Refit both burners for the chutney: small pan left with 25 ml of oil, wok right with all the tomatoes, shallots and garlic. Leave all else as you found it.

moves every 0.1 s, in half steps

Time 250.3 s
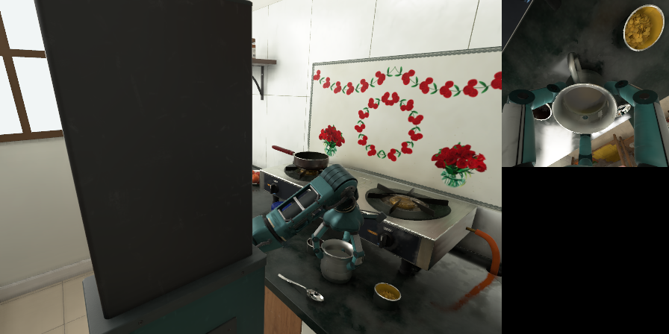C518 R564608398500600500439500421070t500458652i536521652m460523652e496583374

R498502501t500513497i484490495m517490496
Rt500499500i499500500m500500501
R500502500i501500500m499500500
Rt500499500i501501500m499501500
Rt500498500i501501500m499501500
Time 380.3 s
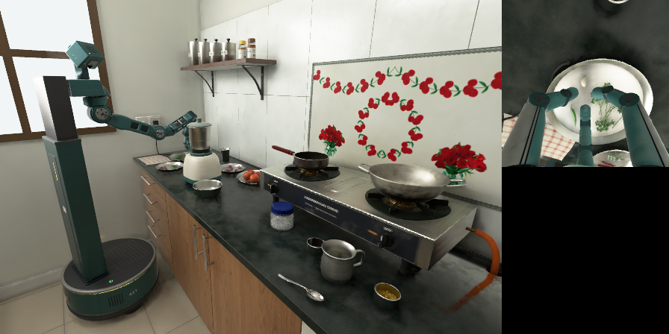C518 R391608720500600500553500415033t500475654i521512654m479512654e354571663

Rt500447501i547527500m452527500
Rt500456496i541524495m459524495
Rt500472495
Rt500486496i512507496
hold
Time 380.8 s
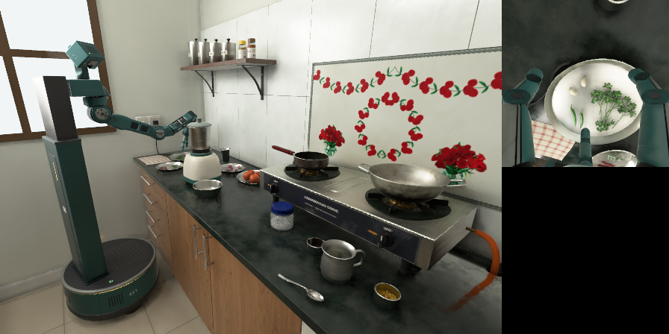C518 R391608720500600500553500415148t500417653i571541653m428541653e354571663

hold
hold
Rt500512500i495497500m505497500
R500502500t500514500i490494500m510494500
Ri490494500m510494500
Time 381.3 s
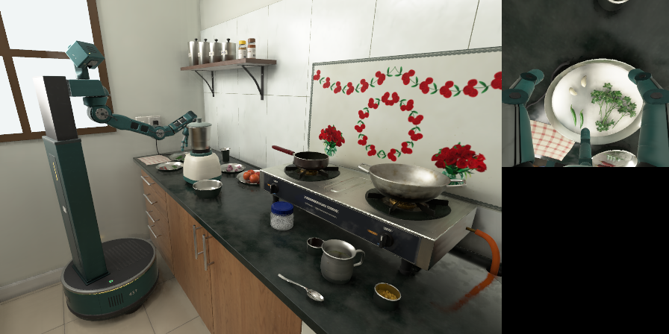C518 R391608720500600500553500415138t500424653i568539653m432539653e354571663

R500502500t500507500i490494500m510494500
R500502500t500505500i490494500m510494500
Rt500505500i490494500m510494500
R500502500t500505500i490494500m510494500
R500502500500498500500t500507500i490494500m510494500
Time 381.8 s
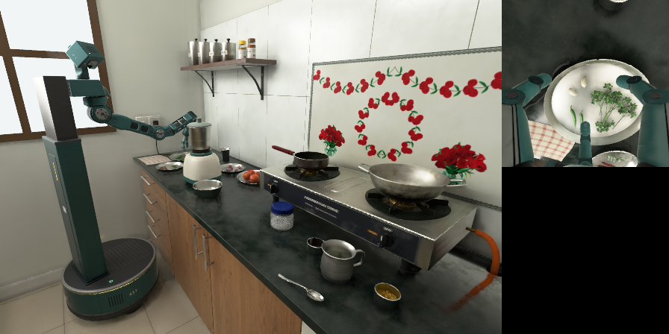C518 R391609720500600500553500415108t500434653i552530653m448530653e354571663

R500502500t500508500i490494500m510494500
R501502502t500508500i490494500m510494500
Rt500509499i490494496m510494496
R500502500t500509500i490494492m510494492
Rt500509500i490494488m510494488
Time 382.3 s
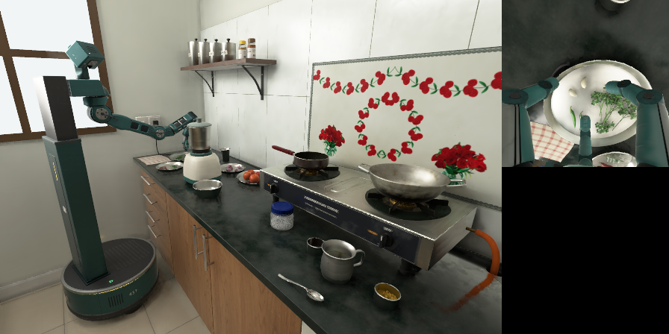C518 R391609720500600500554500416075t500447652i537521649m464521649e354571663

R500504500500498500500t500510499i489494487m511494487
R500516500500496500500t500512493i490494491m510494491
R499530502500492500500t500512489i491495495m509495495
R499546504500490500500t500512486i492495499m506497499
R499552504500488500500t500512490i495497500m505497500
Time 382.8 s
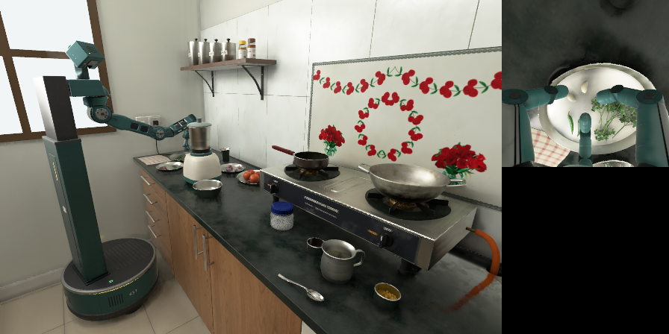C518 R391616721500600500558500419041t500464642i522513636m478513636e353571663

R501546502t500509494i496498500m504498500
R501534502502496499500t500507498i497498500m504497500
R500524500t500505500
R499518498t500504501i498499500
R500522500
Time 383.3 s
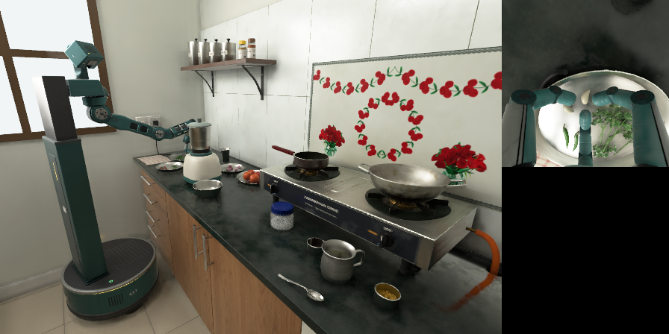C518 R390623721499600501562501421026t500477636i517510637m483510637e353572663

Rt500502499i497498498m503498498
R501502502498500499500t500503498i494497497m506497497
Rt500505497i492495495m508495495
hold
Rt500500502i505503503m496503503
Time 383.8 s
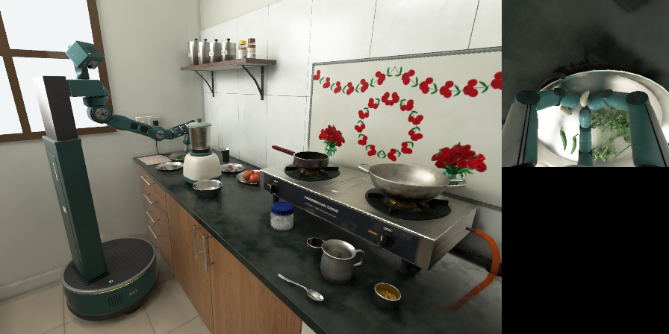C518 R391625721500600500562500421011t500482633i510506632m490506632e353572663

Rt500498503
Rt500498503i508504504
Ri504502502
R500500500m498501501
Rt500499501m498501501
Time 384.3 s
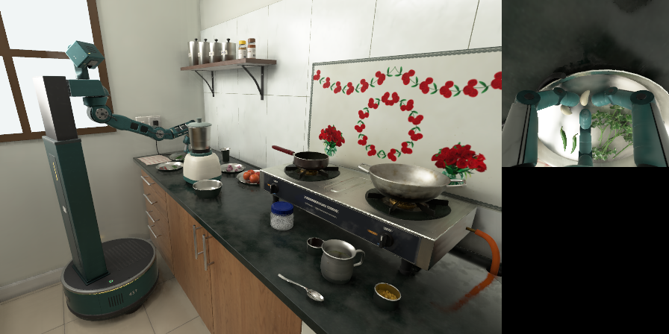C518 R391624721500600500562500421022t500481636i517510636m484509636e353572663

Rt500499501
hold
hold
R501502504
R502502508i500500501
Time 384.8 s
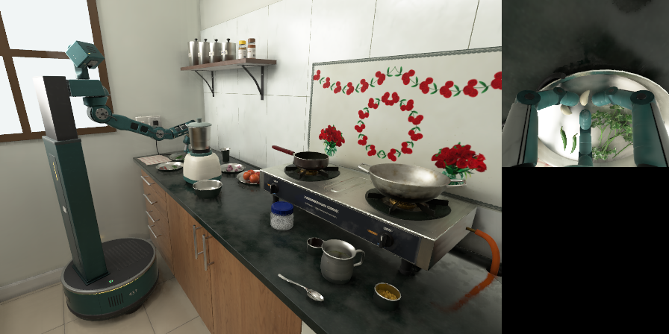C518 R391624722500600500562500421023t500480637i517510636m483510637e353571663

hold
hold
hold
Rt500505500i495497500m505497500
hold
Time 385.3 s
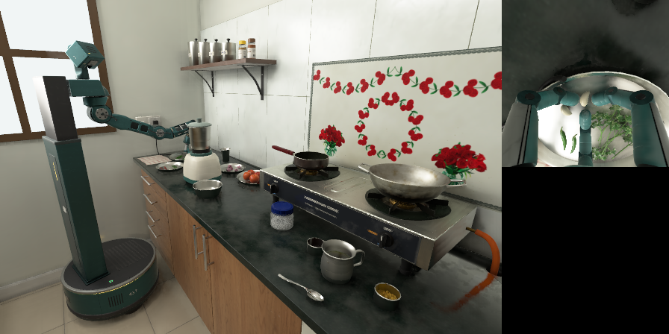C518 R391624722500600500562500421022t500481637i516510637m483510637e353570664

Rt500505500
Rt500504500i495497500m505497500
Rt500499500i499500500m504497500
R500502500m505497500
Rt500500499i499499499m501500499
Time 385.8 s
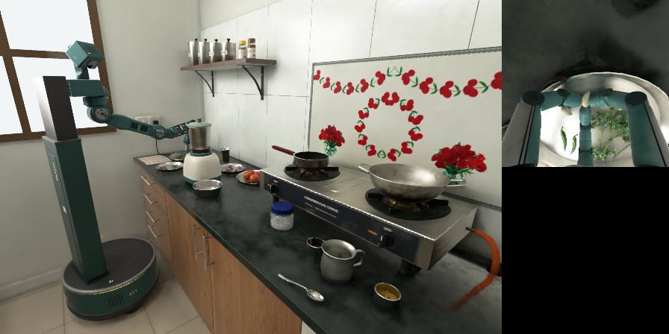C518 R391624722500600500562500421011t500485637i512507637m490506637e353570664

Rt500504498i496498498m502499498
Rt500507497i493496496m504498496
R499488498t500505497i494496496
R499462496t500504498
R498434486502502499500
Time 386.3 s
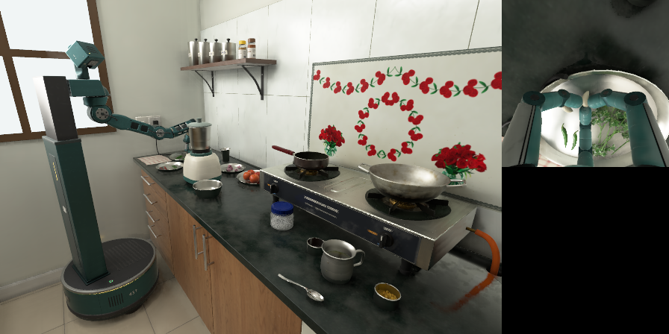C518 R391621722500600500562500421007t500487636i511506636m492505635e353571664

R497414468503508497500m502498499
R496420455505512496500i495496496
R496442454507514496500t500505497i494495496m503498498
R498462453508516498500i493495495m504497497
R498470455510516497500i493495495
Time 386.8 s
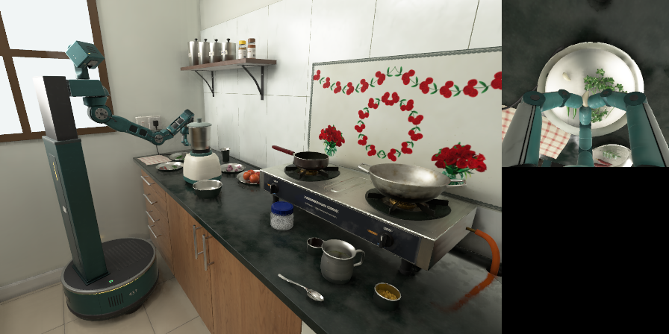C518 R390603712504600506553503415007t500487636i511506636m492505635e353579657

R498470453512518497500i493495495
R497472451515518496500t500505496i493495494
R499474451517518495500i493494494
R499474451515518496500i493494494
R496468441517520495500i493494495
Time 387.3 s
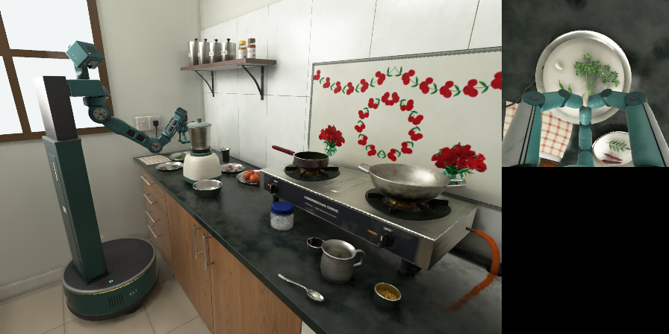C518 R390595699510598519538514409006t500487636i511506636m492504635e352589647

R497458420521522494500i493494495
R497450405525524493500i493494495
R496448402523524492500i493494495
R496448402521522492500i493494495
R497448404517520493500i493494495
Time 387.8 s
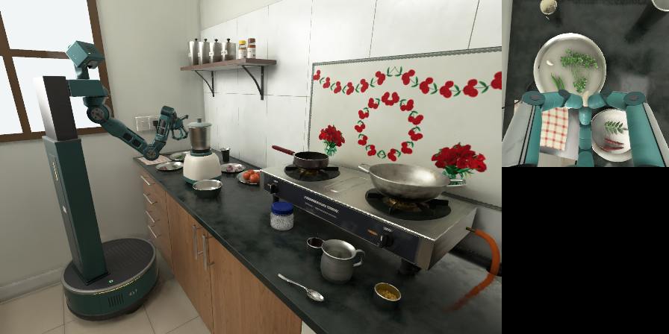C518 R389582675523590536520532407006t500487636i511506636m492504635e353596630

R497448404515520494500i493494495
R497448404512522492500i493494494
R499446403511522493500i493494494
R499446403509520494500i493493494m503498498
R499448403504522493500i493493494m503498498
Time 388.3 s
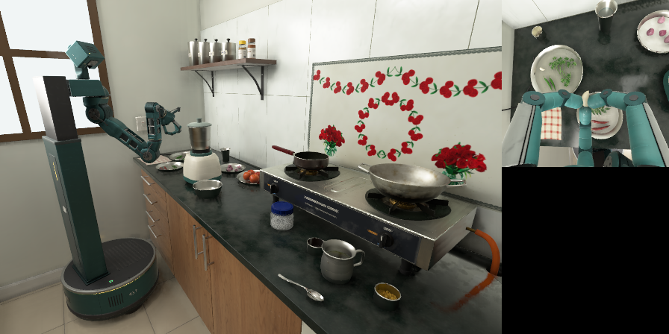C518 R388568650537583541505542409006t500487636i511506636m493504635e359593610

R499450403502524493500i493493494m503498498
R498456401500526494500i493493494
R497462397498526494500i493493494
R496468395496524495500i493493494
R496474395495524495500i493493494
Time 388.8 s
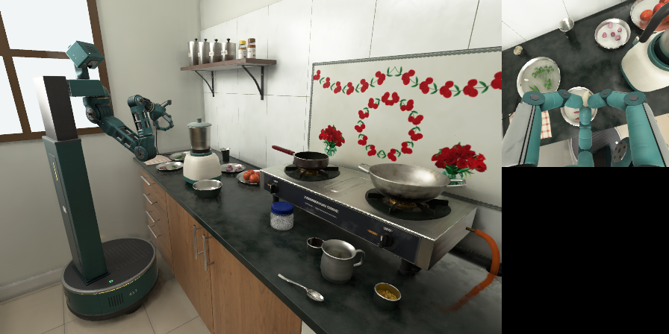C518 R388557622551580531487542410006t500487636i511506636m493504635e362584586

R496482395495526495500t500505497i494494495m501499499
R496488393497532497500t500504498i495494496m500500501
R497494404499534498500i495494495
R497496420500530500500i495494495m500499500
R498500447500522500500t500504497i495494495
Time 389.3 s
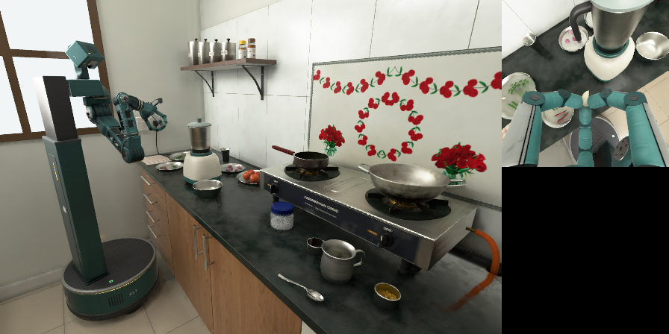C518 R387554595559579514464542416007t500487636i511506636m492505636e354581567

R500500475i495494495m501499499
Ri495494495m501499499
Rt500505497i495494495m501499499
R501500502i494493495m501499499
Ri494493494m501499499
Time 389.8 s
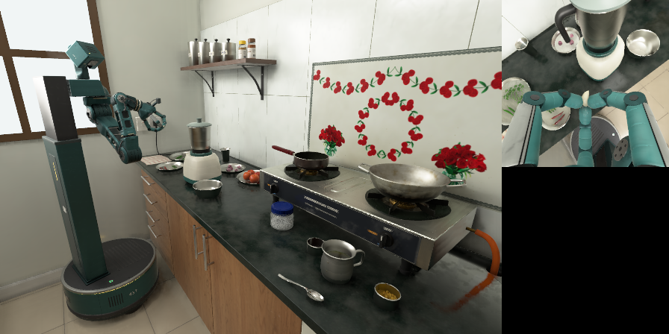C518 R387554592560579511460542418006t500487636i511506636m492505635e352581566

Ri494493494m501499499
R501502502i494493494m501499499
Ri494493494m501499499
Ri494493494m501499499
Ri494493494m501498499
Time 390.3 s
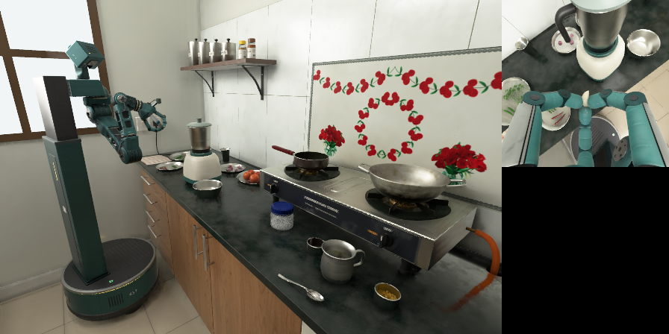C518 R387554592560579511460541418006t500487636i511506636m492505635e352581566

Rt500506496i494492494
R498498501i493492493m502498499
R500490500i493492494m502498499e499492498
R500476500i494492494m502498499e500478500
R500462500i494492494m502498499e500462500
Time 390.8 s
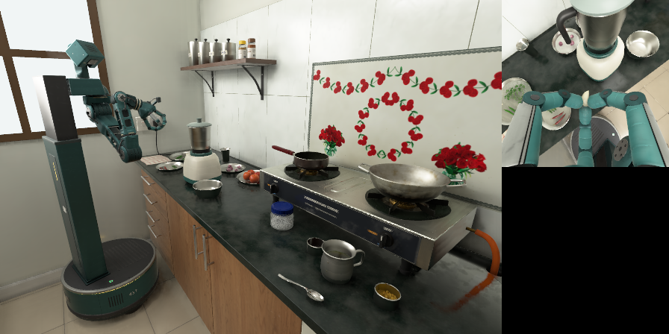C518 R387552592560579511460542418006t500487636i511506636m492504635e353579566

R498450501i494492494m502498499e503450497
R500444500i494492494m501498499e505446495
R500450500i494492494m501498499e501452498
R500456500i494492494m501498499e500456500
R500460500i494492494m501498499e498460501
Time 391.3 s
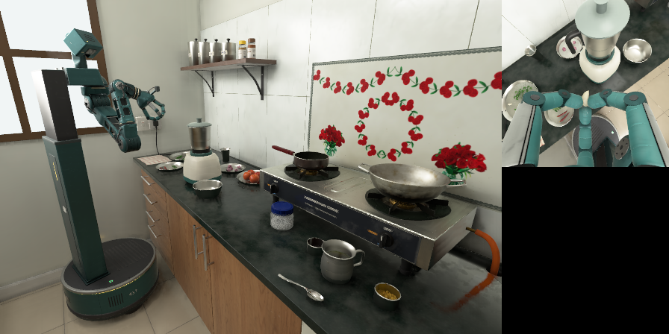C518 R387538592560579511460542418006t500487636i511506636m492504636e353565565

R500460500i494492494m501498499e498462501
R500468500i494492494m501498499e493470504
R500482500i494492494m501498499e493484504
Ri494492494m501498499
Ri494492494m501498499
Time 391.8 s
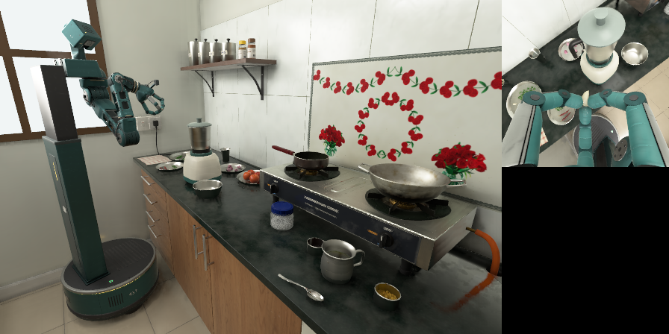C518 R387532592560579511460542418006t500487636i511506636m492504636e352559566

Ri493492494m501498499
Ri493492494m501498499
Ri493492494m501498499
Ri493492494m501498499 B500500502
Ri493492494m501498499 B500500508
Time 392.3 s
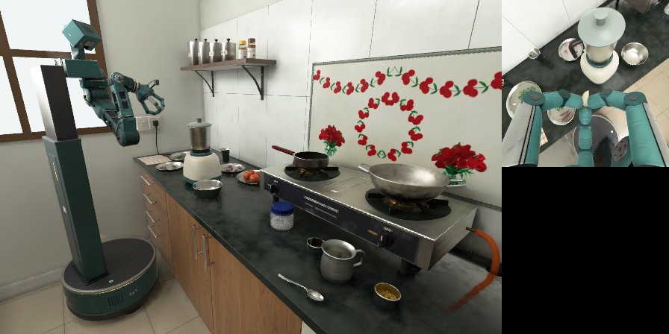C518 R387532592560579511460542418006t500487636i511506636m492504636e352559566

Ri493492494m501498499 B500500517
Ri493492494m501498499 B500500525
R499500502i493492494m501498499 B500500532
Ri493492494m501498499 B500500539
R499500502i493492494m501498499 B500500547
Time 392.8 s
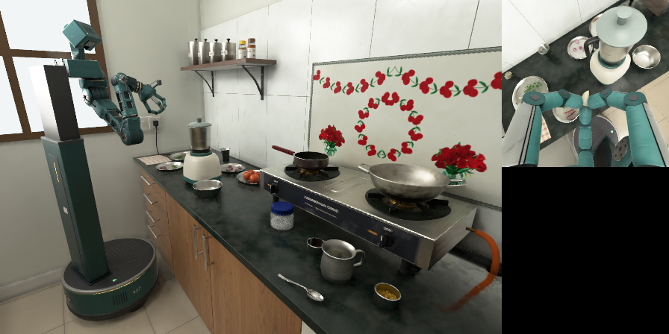C518 R387532603558579517469542415006t500487636i511506636m492504636e355559573

Ri493492494m501498499 B500500553
R501500502i493492494m501498499 B500500559
Ri493492494m501498499 B500500564
Ri493492494m501498499 B500500570
Ri493492494m501498499 B500500574
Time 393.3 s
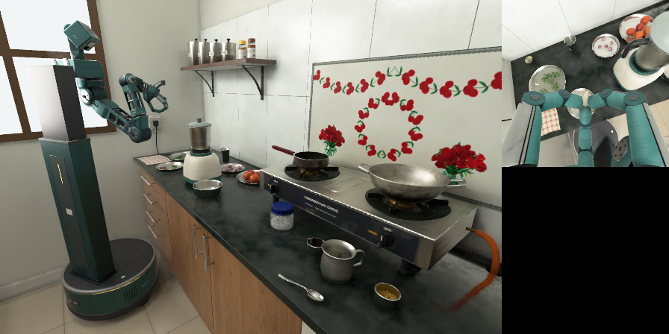C518 R383532626553579530489542410006t500487636i511506636m492504636e358559590

Ri493492493m501498499 B500500577
Ri493492493m501498499 B500500580
R498498501i493492493m501498499 B500500583
Ri493492494m501498499 B500500584
Ri493492494m501498499 B500500585
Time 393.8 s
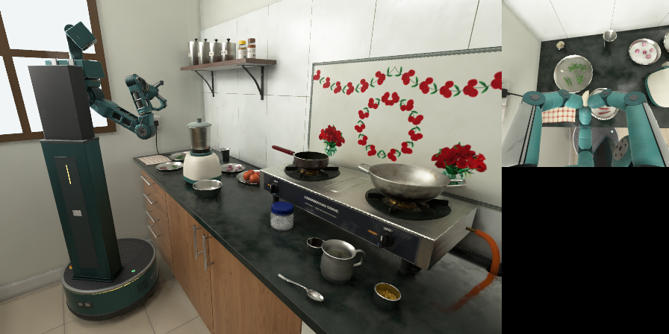C518 R369532655542579544516541410006t500487636i511506636m492504636e357559613

Ri493492494m501498499 B500500584
R500500500i493492494m501498499 B500500584
Ri493492493m501498499 B500500582
Ri493492493m501498499 B500500581
Ri493492493m501498499 B500500577
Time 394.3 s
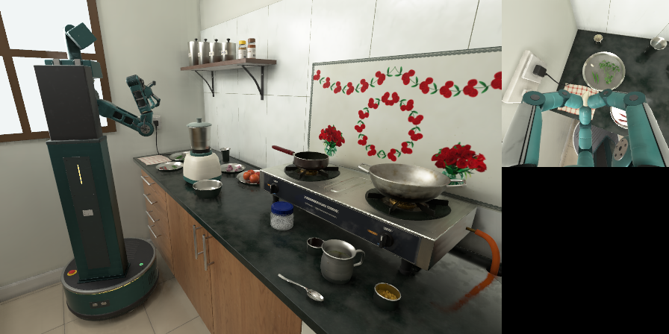C518 R347532678526579555543541420006t500487636i511506636m492504636e348559635

Rt500505497i493492494m501498499 B500500574
Ri493492494m501498499 B500500569
Ri493492493m501498499 B500500564
Ri493492493m501498499 B500500558
Ri493492493m501498499 B500500553
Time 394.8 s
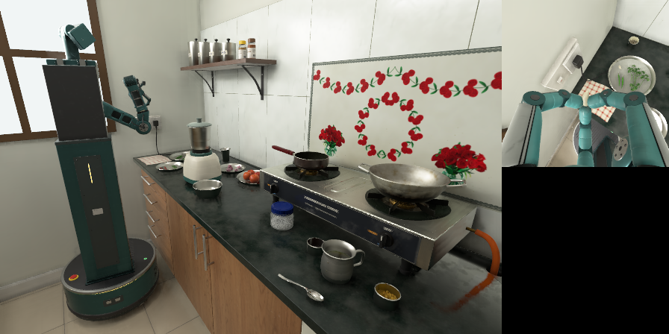C518 R324532692512579560561541433006t500487636i511506636m492504636e336559650

Ri493492493m501498499 B500500545
Ri493492493m501498499 B500500538
R502500499i493492493m501498499 B500500531
Ri493492493m501498499 B500500524
Ri493492493m501498499 B500500516
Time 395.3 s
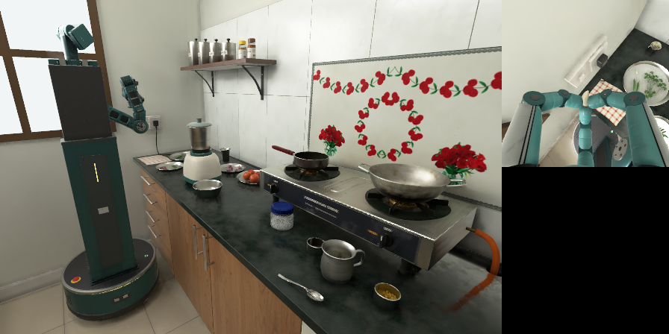C518 R311532696504579561570541442006t500487636i511506636m492504636e328559656

R502500499i493492493m501498499 B500500508
Ri493492493m501498499 B499500502
Ri493492493m501498499 B496500500
Ri493492493m501498499 B492500500
Ri493492493m501498499 B487500500
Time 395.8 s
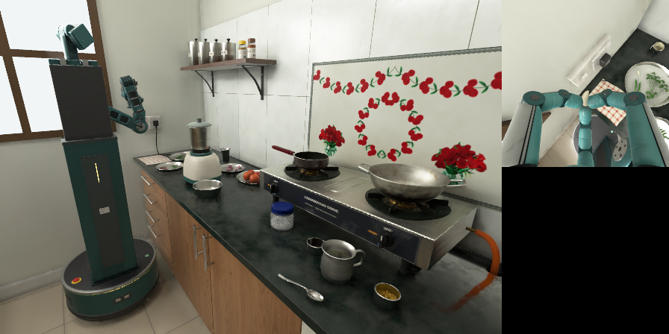C518 R311532696503579561571541443006t500487636i511506636m492504636e329559655

Ri493492493m501498499 B483500500
Ri493492493m501498499 B479500500
Ri493492493m500498499 B474500500
Ri493492493m500498499 B470500500
Ri493492493m500498499 B467500500
